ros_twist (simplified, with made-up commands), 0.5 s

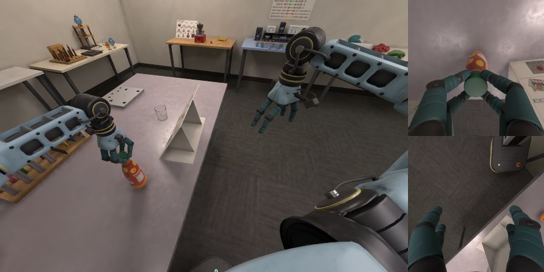R 375 -414 1115, 0 0 -100, 0 100 0, 112, tips 19 -66 131, 19 66 131, -19 66 131, -19 -66 131. L 569 96 976, 0 0 -100, 74 -67 -1, 16, tips 19 16 130, 19 -17 131, -19 -14 130, -19 13 130. Base. Camera 129 -37 1425, 64 -31 -71, -43 -90 0

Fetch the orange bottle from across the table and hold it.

right_twist: {linear: {x: 0.000, y: 0.000, z: 0.000}, angular: {x: 0.00, y: 0.00, z: 0.00}}
right_gripper: {position: 0.112}
right_thumb: {thumb_x: 0.000, thumb_y: 0.000, thumb_z: 0.000}
right_index: {index_x: 0.000, index_y: 0.000, index_z: 0.000}
right_middle: {middle_x: 0.000, middle_y: 0.000, middle_z: 0.000}
right_ring: {ring_x: 0.000, ring_y: 0.000, ring_z: 0.000}
left_twist: {linear: {x: -0.082, y: 0.037, z: 0.195}, angular: {x: 0.00, y: 0.00, z: 0.00}}
left_gripper: {position: 0.001}
left_thumb: {thumb_x: 0.000, thumb_y: -0.008, thumb_z: -0.008}
left_index: {index_x: 0.000, index_y: 0.012, index_z: -0.014}
left_middle: {middle_x: 0.000, middle_y: 0.012, middle_z: -0.012}
left_ring: {ring_x: 0.000, ring_y: -0.012, ring_z: -0.009}
cmd_vel: {linear: {x: 0.000, y: 0.000}, angular: {z: 0.000}}
